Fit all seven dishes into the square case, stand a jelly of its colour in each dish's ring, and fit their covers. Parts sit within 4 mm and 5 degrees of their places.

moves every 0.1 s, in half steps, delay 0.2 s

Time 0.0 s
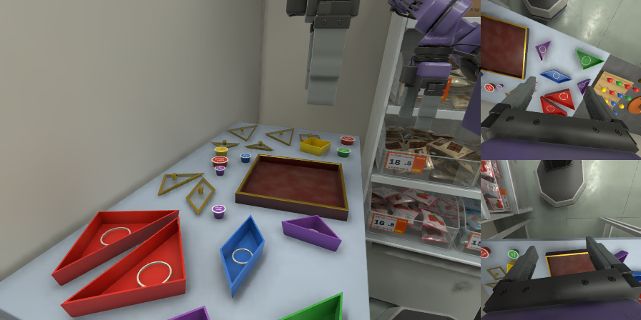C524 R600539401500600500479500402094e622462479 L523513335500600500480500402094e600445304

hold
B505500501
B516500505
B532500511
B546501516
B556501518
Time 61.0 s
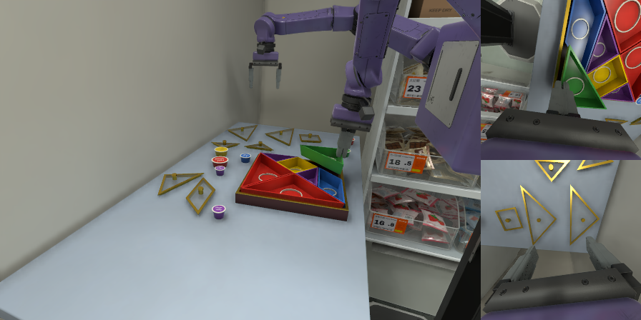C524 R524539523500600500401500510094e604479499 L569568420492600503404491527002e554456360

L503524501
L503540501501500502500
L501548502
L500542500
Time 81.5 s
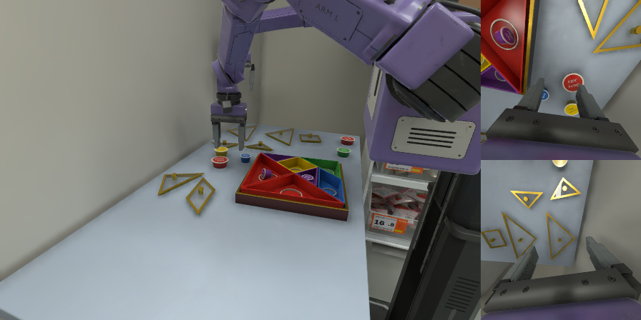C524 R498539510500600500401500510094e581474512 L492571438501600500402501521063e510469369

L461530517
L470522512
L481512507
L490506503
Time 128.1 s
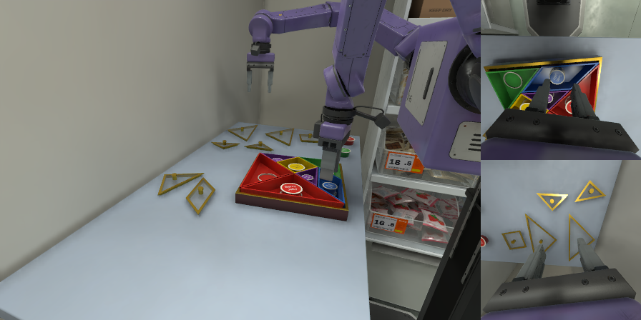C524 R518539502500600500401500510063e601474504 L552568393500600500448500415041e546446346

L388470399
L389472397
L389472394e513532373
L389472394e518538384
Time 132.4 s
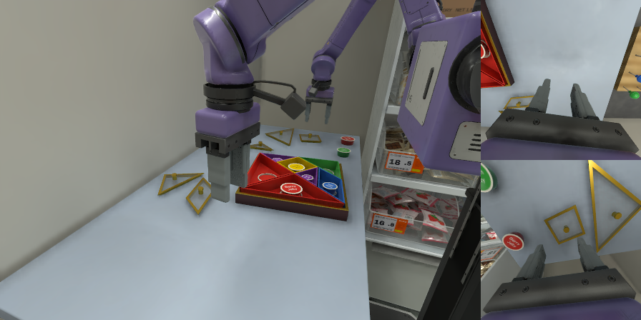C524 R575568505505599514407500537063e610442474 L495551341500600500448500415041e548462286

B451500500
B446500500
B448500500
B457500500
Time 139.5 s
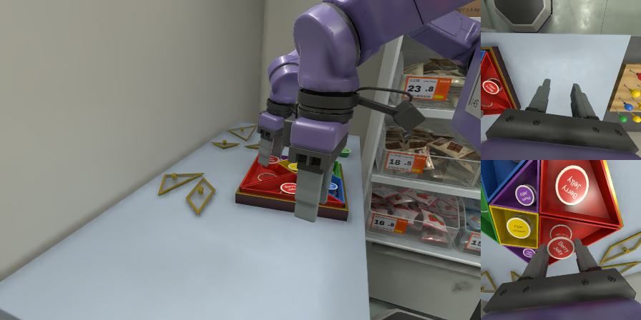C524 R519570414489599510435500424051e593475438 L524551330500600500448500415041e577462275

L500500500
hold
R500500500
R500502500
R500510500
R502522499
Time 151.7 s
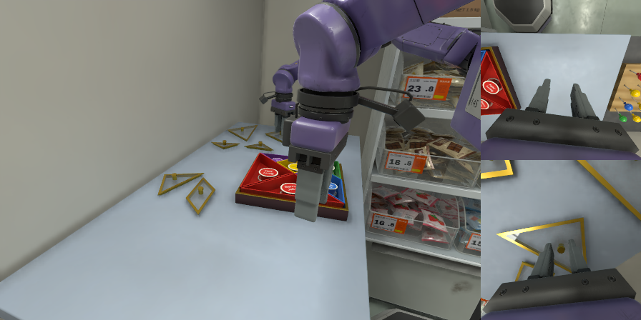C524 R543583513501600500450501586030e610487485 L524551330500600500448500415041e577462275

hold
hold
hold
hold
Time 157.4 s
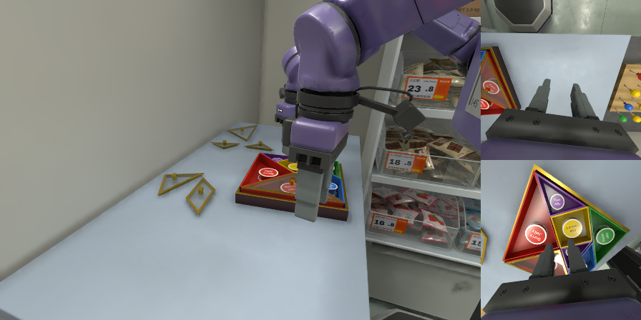C524 R535565416500600500591500541028e600469454 L524551330500600500448500415041e577462274

R525498640499512498500
R522498625499512498500
R517500606502510499500
R512504574
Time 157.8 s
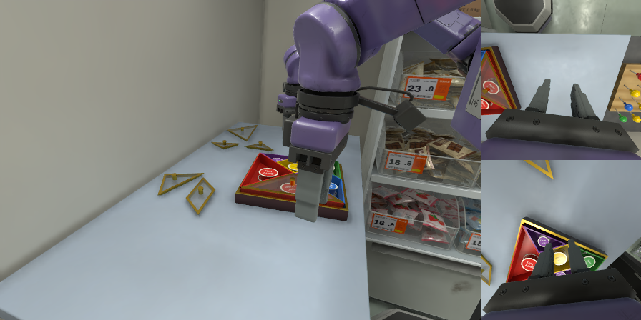C524 R539564443499600500595501533030e608466468 L524551330500600500448500415041e577462274

R508504547502504499500
R503504525
hold
R500502504
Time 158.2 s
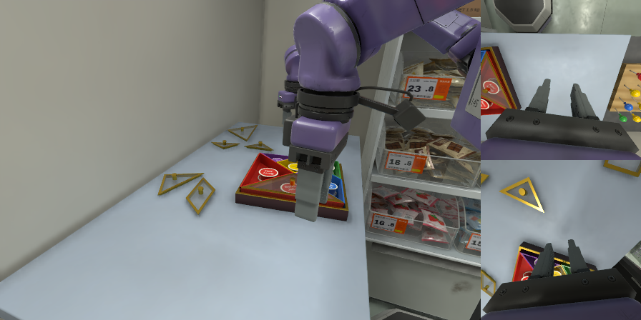C524 R542565458500600500596500528030e612467475 L524551330500600500448500415041e577462275

hold
hold
hold
B504500500
B515500500
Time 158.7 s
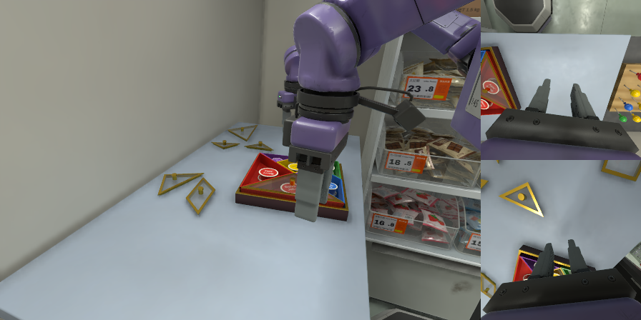C524 R542565460500600500596500528030e613467475 L524551330500600500448500415041e577462275

B531500500
B546500500
B555500500
B558500500
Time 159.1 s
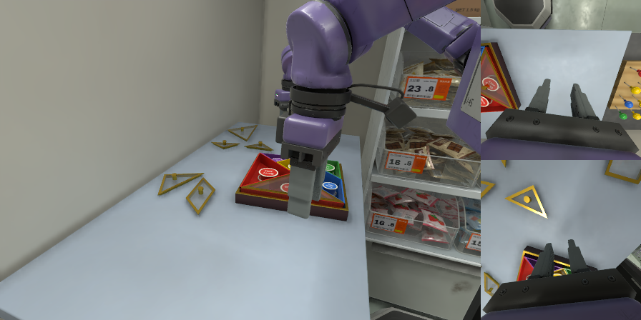C524 R538564461500600500596500528030e607467477 L520550331499600500448500415041e572462277

B555500500
B547500500
B534500500
B518500500
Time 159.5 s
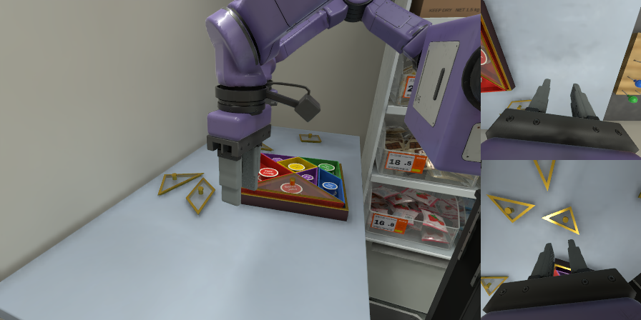C524 R514566471501600500596499528030e586467486 L497551341500600500448500415041e551462285

hold
hold
hold
hold
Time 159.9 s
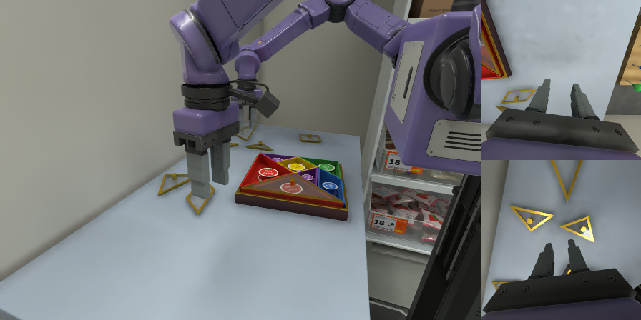C524 R506566474501600500596499528030e577468489 L488552344501600500448500415041e542462289

hold
hold
hold
hold
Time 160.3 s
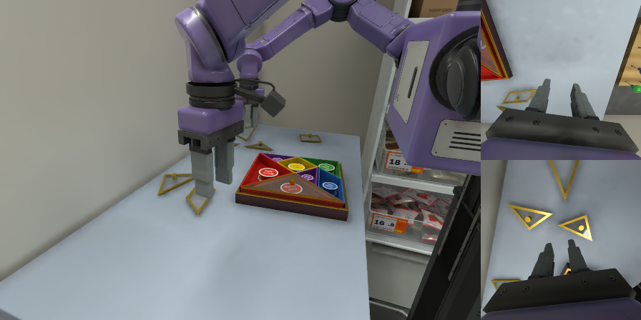C524 R506565474500600500596500528030e577467489 L489551344500600500448500415041e542462288

R489506505
R474514511
R457524517
R449528519
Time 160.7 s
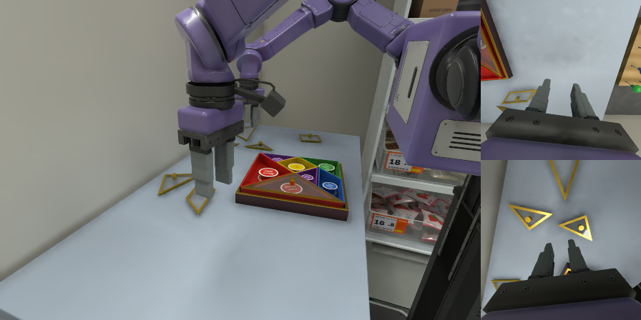C524 R506565474500600500596500528030e577468489 L489551344500600500448500415041e542462288

R445530520
R444530521
R444530521
R444530523
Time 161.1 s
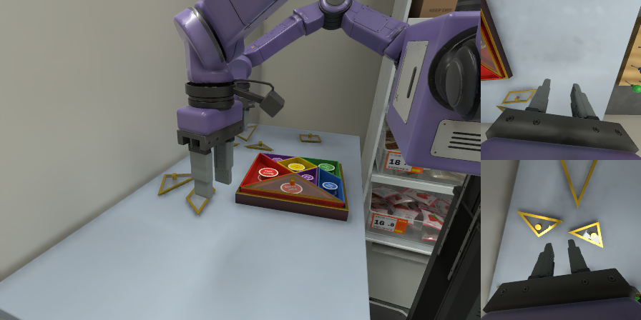C524 R498569477501600500596499528030e571474487 L489551344500600500448500415041e542462288

R453524519
R464518513
R479510508
R488506504
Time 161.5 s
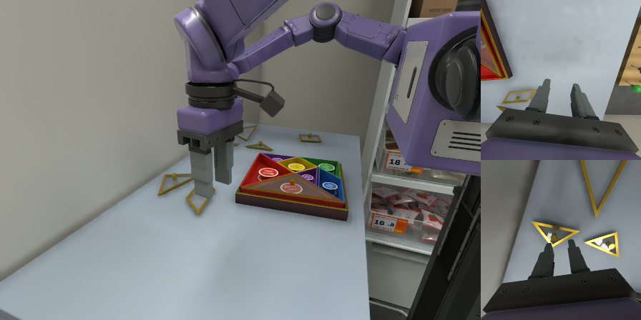C524 R489575481501600500596499528030e564484484 L489551344500600500448500415041e542462288

hold
R498500501
hold
hold
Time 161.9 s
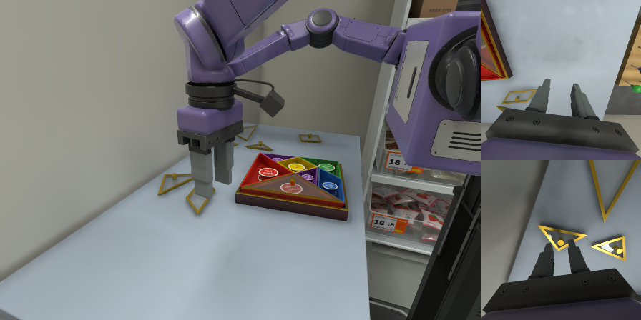C524 R486576482500600500596500528030e563487483 L489551344500600500448500415041e542462288

R501516502
R499532503
R501544502
R498538501
R500526500
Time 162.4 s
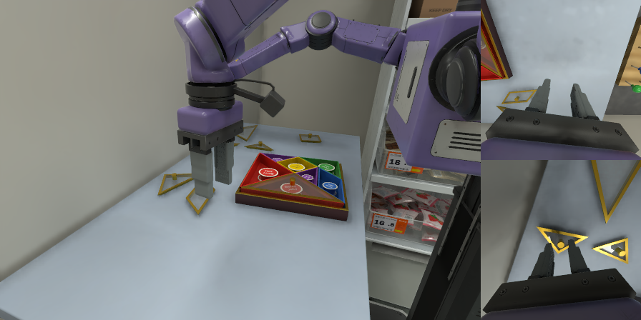C524 R486579482500600500596500528030e562488483 L489551344500600500448500415041e542462288

hold
hold
R500500500501500502470
hold
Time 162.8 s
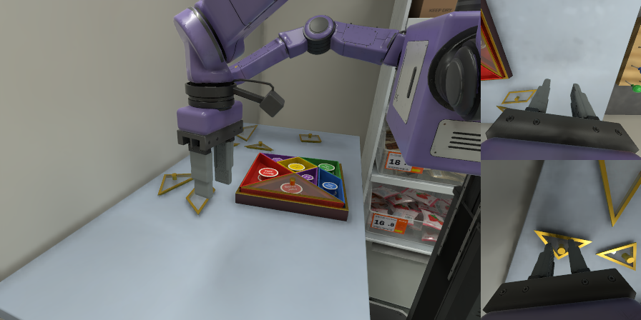C524 R486583482500600500596500528030e561492483 L489551344500600500448500415041e542462288

hold
hold
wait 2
R500482500
R502460499
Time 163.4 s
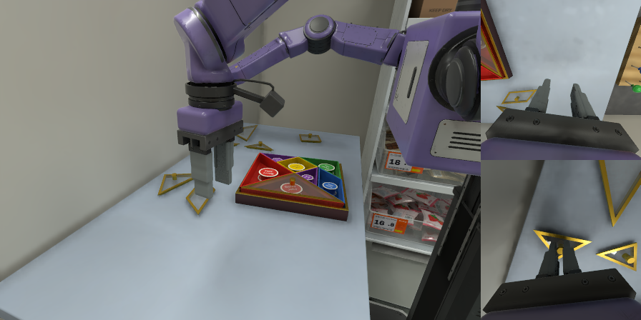C524 R486583482500600500596500528013e561491483 L489551344500600500448500415041e542462288

R509422491
R521396479e530420501
R547396450499504498500
R572420420499508498500
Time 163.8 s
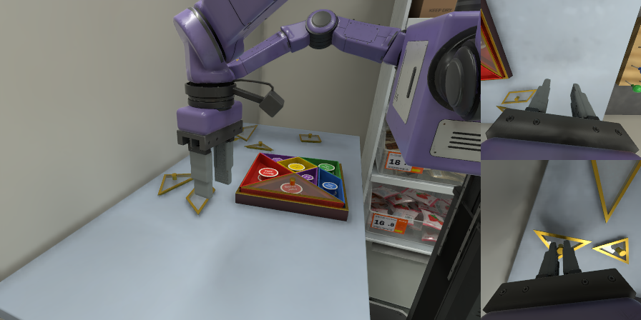C524 R486576481499600500596501528013e563487484 L489551344500600500448500415041e542462288

R593454396499512498500
R602480387499512498500
R607494382499512498500
R606500381499512498500e533442477
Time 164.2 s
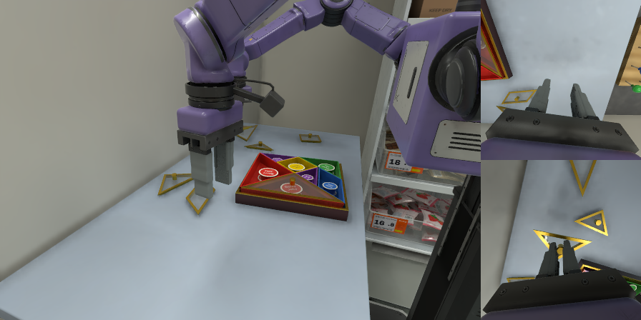C524 R496563470499600501597501524013e571471484 L489551344500600500448500415041e542462288

R608502380497512499500e527446469
R605508383497512499500
R593526398499510498500
R573542422499508498500
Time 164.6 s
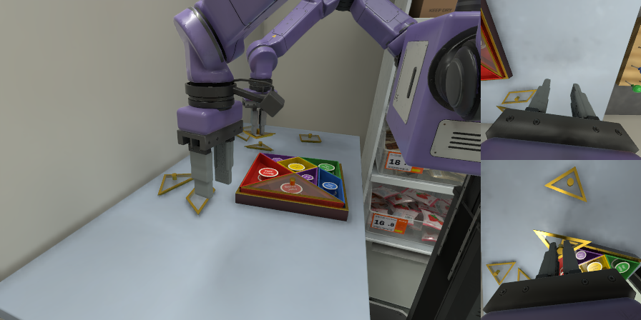C524 R516562448499600500599501516013e577460481 L489551344500600500448500415041e542462288

R545548451
R523540475
R509526491
R503516496
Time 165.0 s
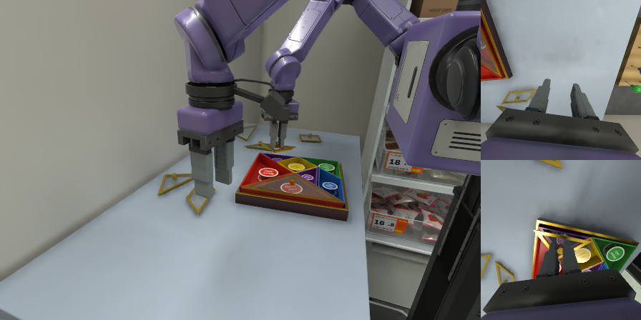C524 R527569435500600500599500512013e576457475 L489551344500600500448500415041e542462288

hold
R500502500
hold
hold
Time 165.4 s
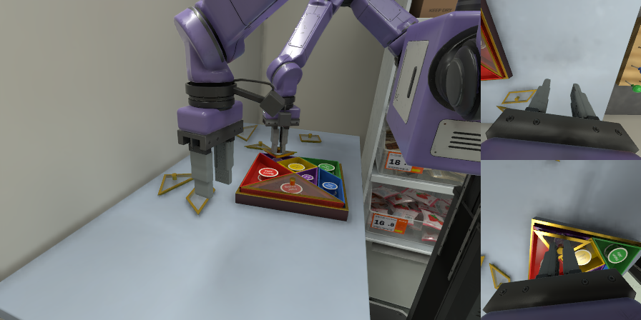C524 R528571435500600500599500512013e575458474 L489551344500600500448500415041e542462288

R500508500
R502514499
R502518499
R500516500
R500512500
R500506500501500502513
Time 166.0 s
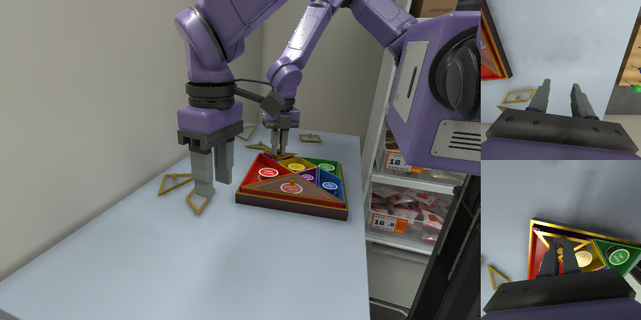C524 R528573435500600500599500512013e574459473 L489551344500600500448500415041e542462288

hold
hold
hold
hold
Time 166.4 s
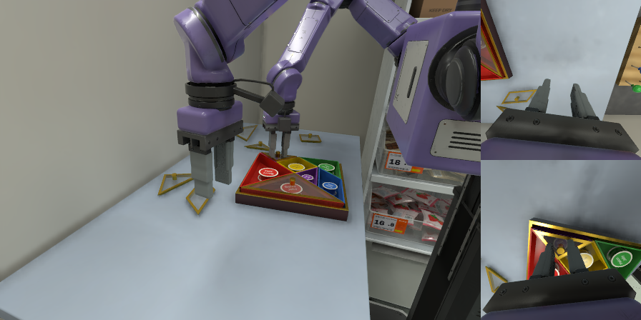C524 R528575435499600500599501512026e573460473 L489551344500600500448500415041e542462288

hold
R500484500
R499466507
R491448536
R482444571
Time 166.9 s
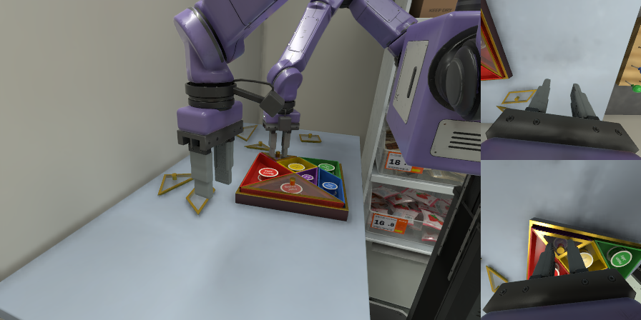C524 R528574435499600500599501512026e573459473 L489551344500600500448500415041e542462288

R469458609e541496556
R463478632499500498504e534510559
R460494645
R459500647
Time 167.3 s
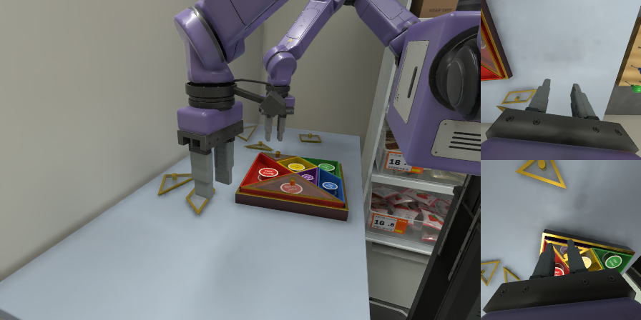C524 R525566444499600500599501512026e580457480 L489551343500600500448500415041e542462288

R459500647502498499500
R460500649
R458500650
R458502650
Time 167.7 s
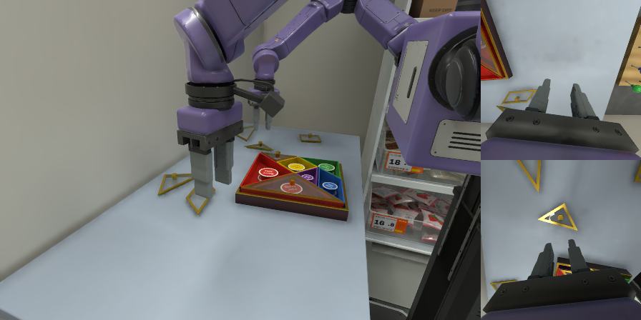C524 R518565472500600499599500513030e584461490 L489551344500600500448500415041e542462288

R457502648
R459502647500498500500
R458506646
R460514640
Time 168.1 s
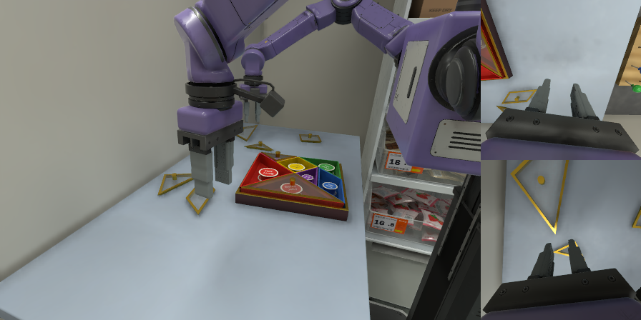C524 R510565498500600500599500513030e584469497 L489551344500600500448500415041e542462288

R468536616
R477554585503500501500
R486556547
R490544521
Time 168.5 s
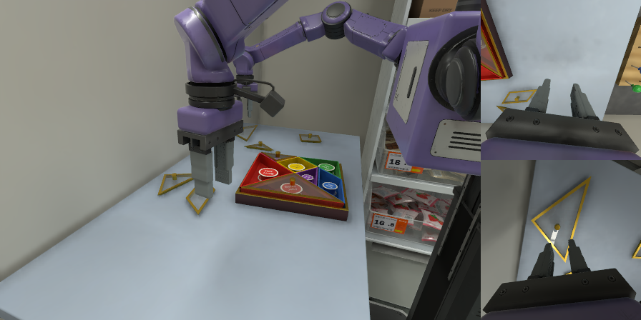C524 R504568520501600499599500514030e580480500 L489551344500600500448500415041e542462288

R496526504
R497514499
hold
hold
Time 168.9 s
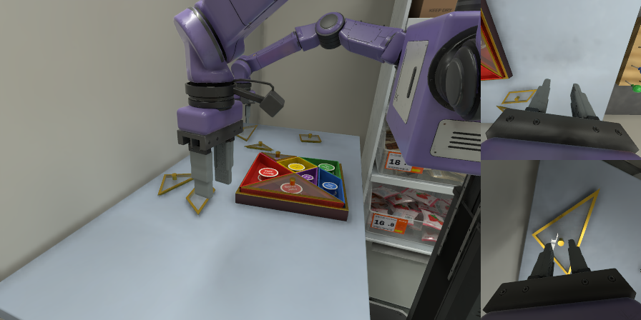C524 R503576525500600500599500514030e576488500 L489551344500600500448500415041e542462288

hold
hold
R500516500
R502532499
R502542499
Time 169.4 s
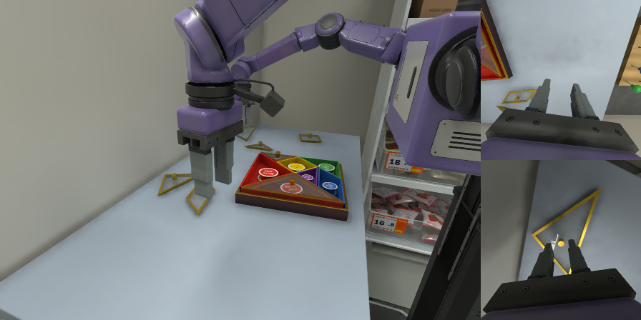C524 R503576524500600500599500514030e576488500 L489551344500600500448500415041e542462288

R500538500
R500524500
hold
hold
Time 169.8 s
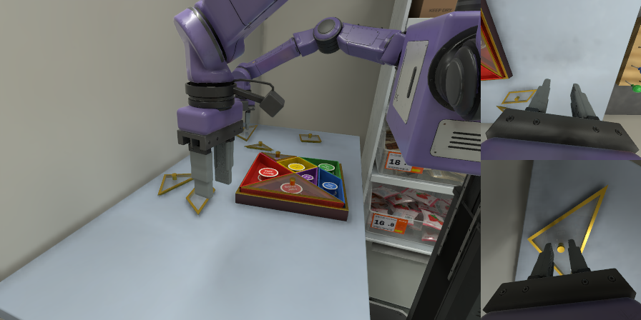C524 R503583524500600500599500514030e575491500 L489551344500600500448500415041e542462288

R500500500500500500470
hold
hold
hold
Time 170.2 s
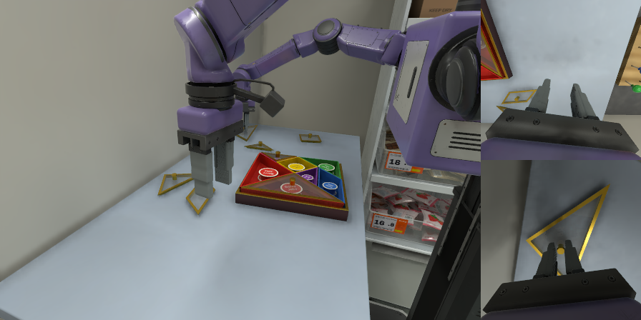C524 R503583524500600500599500514014e575492500 L489551344500600500448500415041e542462288

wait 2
R500484500e500486496
R500464500500498500500
R500426496500496500500
R504398485500488500500
R507394456500466500500
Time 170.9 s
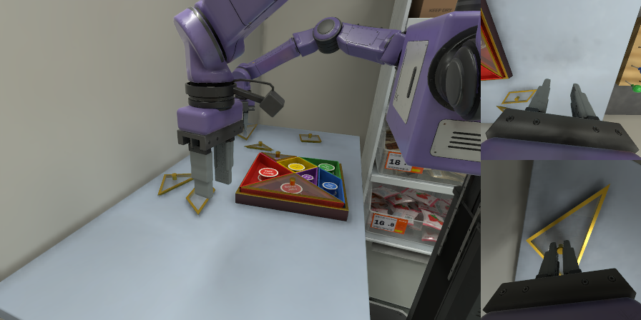C524 R503581524500600500599500515013e575490500 L489551344500600500448500415041e542462288

R512412429500442500500
R515448403499424498500
R517476394499414498500
R516494387499410498500e514464488
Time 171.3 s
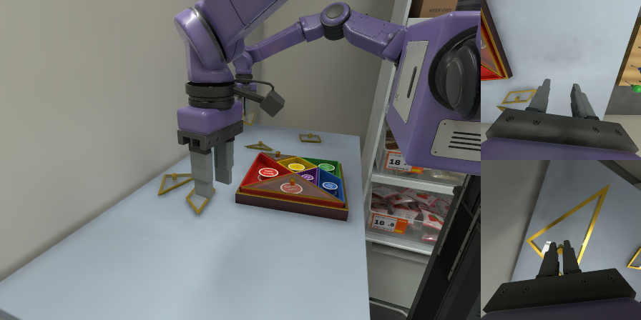C524 R504565519499600500595500531013e580479500 L489551344500600500448500415041e542462288

R516500387500410500500
R516500387500410500500
R517500386500410500500
R517498386497410499500
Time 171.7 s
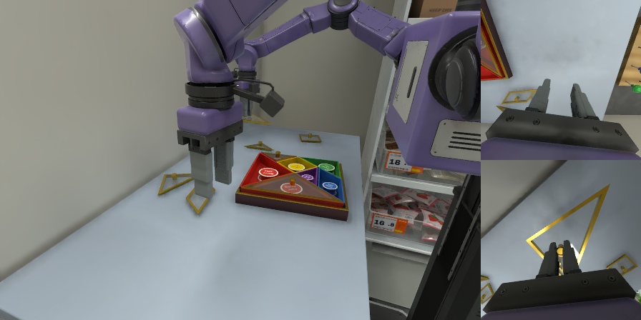C524 R506562500500600500567500574013e583472498 L489551344500600500448500415041e542462288

R518500388497410499500
R517500389497410499500
R517500389500410500500
R516498387500410500500e481488471
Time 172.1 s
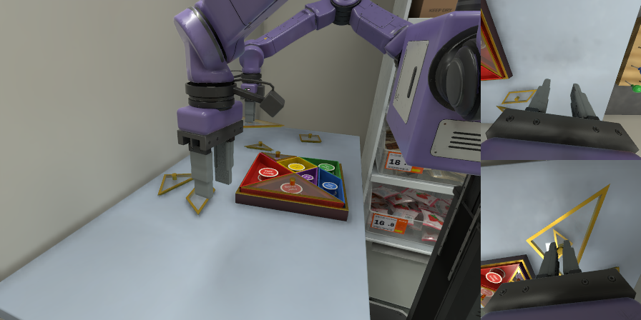C524 R509562481500600500520500598013e583469496 L489551344500600500448500415041e542462288

R517498386500410500500e478488469
R517498386500410500500e476490465
R518500388498410501500e474496466
R517500389498410501500
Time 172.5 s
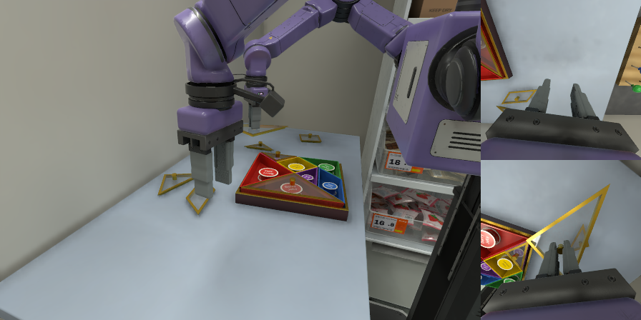C524 R512562464500600500473500596013e580467492 L489551344500600500448500415041e542462288

R517500389497410499500
R517500389499410498500
R517500389500410500500
R516500387500410500500
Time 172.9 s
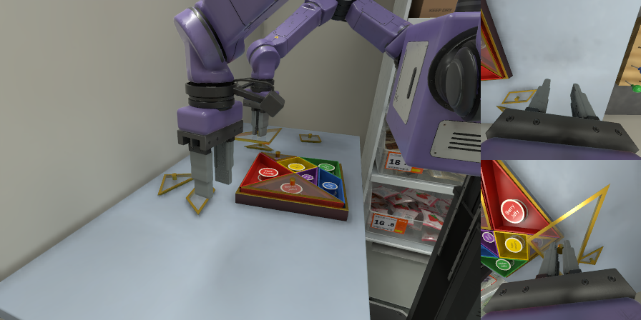C524 R515562442500600500423500563013e575467485 L489551344500600500448500415041e542462288

R516506392500414500500
R515526408500426500500
R510546430498444501500e463524458
R506552459498466501500
